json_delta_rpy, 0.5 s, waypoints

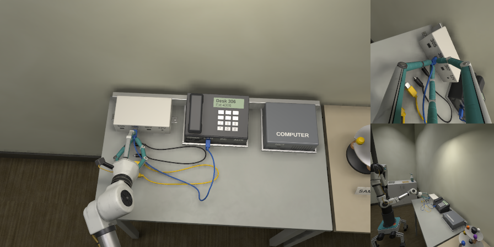R 659 -35 43, 82 20 -53, 46 -78 42, 12, tips 0 -9 200, 17 10 200, -8 5 200. Base. Camera 267 -347 1248, 38 12 -92, 29 -96 -1

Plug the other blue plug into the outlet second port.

{"arm": {"position": {"x": 14.7, "y": 4.2, "z": 1.1}, "rotation": {"roll": 0.1, "pitch": -0.1, "yaw": 0.0}, "grip": 0.00, "thumb": {"thumb_x": 0.0, "thumb_y": 10.4, "thumb_z": -2.4}, "index": {"index_x": 0.7, "index_y": 0.0, "index_z": 0.1}, "middle": {"middle_x": 14.2, "middle_y": -11.1, "middle_z": -5.3}}, "base": {"forward": 0.0, "left": 0.1, "turn_left": 0.0}}
